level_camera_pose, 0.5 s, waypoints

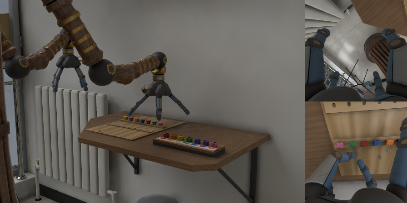R 30 381 1800, 0 100 0, -6 0 100, 16, tips 0 -18 179, 146 0 158, 0 18 179, -146 0 157. L -455 257 1986, 0 100 0, 88 0 -48, 195, tips 0 110 179, 110 0 179, 0 -110 179, -110 0 179. Camera 432, 0 17 99, 100 0 0
R507595700500600500494500600016t500500500i500500500m500500500r500500500 L386564746500600500588500452195t500500500i500500500m500500500r500500500

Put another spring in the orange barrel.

R508601700500600500494500600013t500503500i499500501m500498500 L386564747
